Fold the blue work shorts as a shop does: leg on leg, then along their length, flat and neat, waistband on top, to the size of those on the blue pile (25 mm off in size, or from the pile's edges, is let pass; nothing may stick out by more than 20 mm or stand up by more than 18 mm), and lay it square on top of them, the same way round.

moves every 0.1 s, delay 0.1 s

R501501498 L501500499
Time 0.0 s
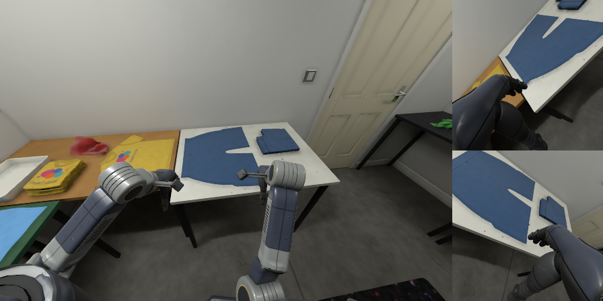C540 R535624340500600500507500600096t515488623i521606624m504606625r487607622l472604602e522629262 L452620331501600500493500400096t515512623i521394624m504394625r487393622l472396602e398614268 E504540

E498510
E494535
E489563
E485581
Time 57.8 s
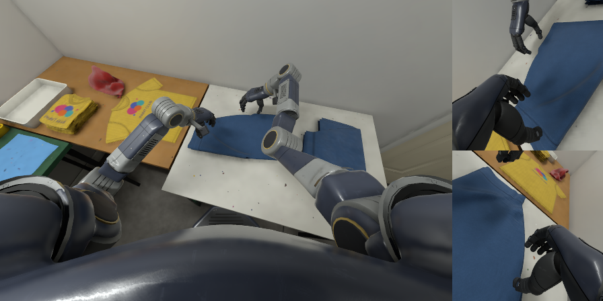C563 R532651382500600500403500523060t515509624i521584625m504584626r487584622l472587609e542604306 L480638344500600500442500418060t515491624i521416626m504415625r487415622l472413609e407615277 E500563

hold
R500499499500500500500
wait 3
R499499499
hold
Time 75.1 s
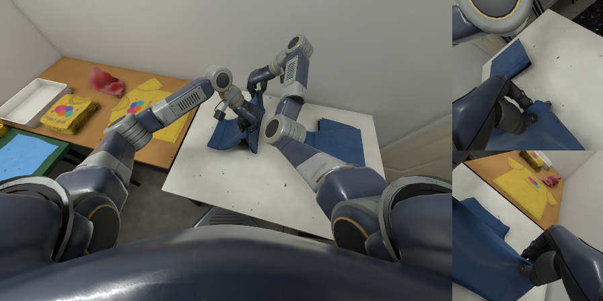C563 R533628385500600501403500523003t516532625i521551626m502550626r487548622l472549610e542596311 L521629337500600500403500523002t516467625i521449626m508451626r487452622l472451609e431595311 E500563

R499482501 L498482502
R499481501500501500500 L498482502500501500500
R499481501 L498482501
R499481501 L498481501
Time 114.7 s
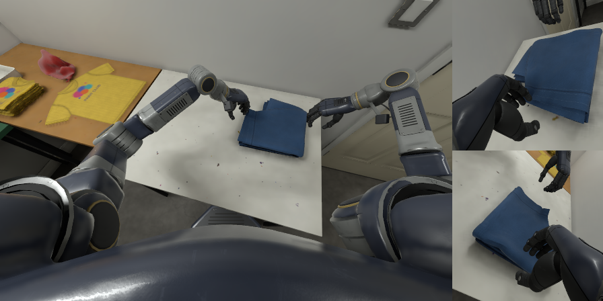C563 R594630343501600500404501528038t515520624i521574625m504573625r488574622l473575610e617592264 L514629358508600498415505448038t515479624i521426625m504426625r488426621l472424609e423598307 E500563

R493502487500500501500e501503490 L511501508500485502500
R493503488500499501500 L510502508500485502500
R494503488 L510502508501485501500
R495503488 L510503507501486501500
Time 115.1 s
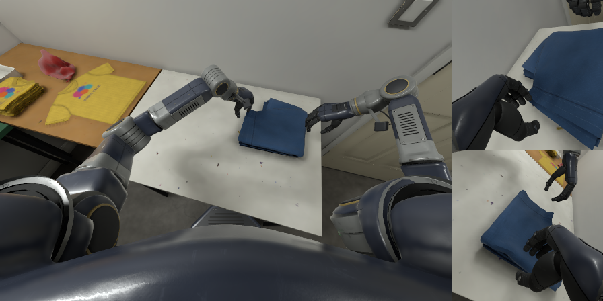C563 R591631338500600500404500528038t515520624i521574625m504573625r488574622l473575610e617594259 L519630362505600499429502430038t515479624i521426625m504426625r488426621l472424609e430597310 E500563

R494503489 L510503507500487502500
R494503490 L509503507500488502500
R495503491 L509503507500489501500
R496503491 L508503506500490501500
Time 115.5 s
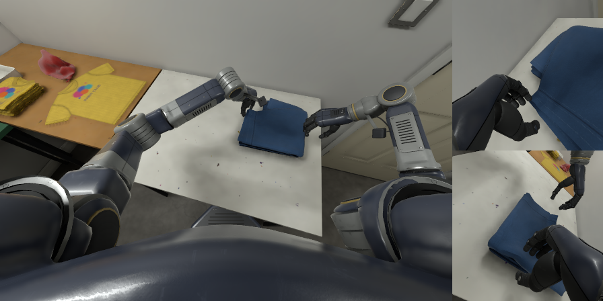C563 R589632333500600500404500527038t515520624i521574625m504573625r488574622l473575610e617596255 L524631366502600500445501417038t515479624i521426625m504426625r488426621l472424609e437596312 E500563

R496503492 L507502505500490501500
R496502493500499500500 L506502505501491501500
R496502493 L505502504501492501500
R496502494 L504502504500494501500e511494503
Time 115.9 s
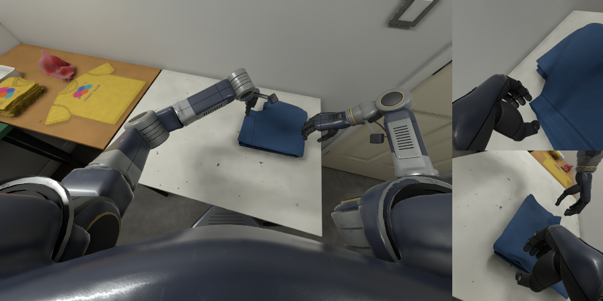C563 R588634330500600500404500527038t515520624i521574625m504573625r488574622l473575610e616598252 L528633369501600500458500409038t515479624i521426625m504426625r488426621l472424609e444594314 E500563

R497501495 L504502503500495501500e510494503
R498500497 L502501501500497500500
hold
hold
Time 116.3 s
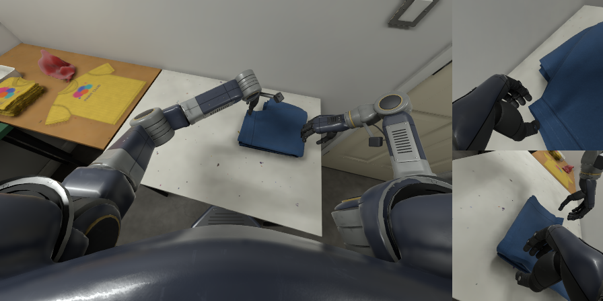C563 R587635328500600500404500526038t515520624i521574625m504573625r488574622l473575610e615599250 L530634370499600500465500406038t515479624i521426625m504426625r488426621l472424609e448593314 E500563

hold
R499501499 L499501499
R500502499 L499504499
R500503499 L499506499
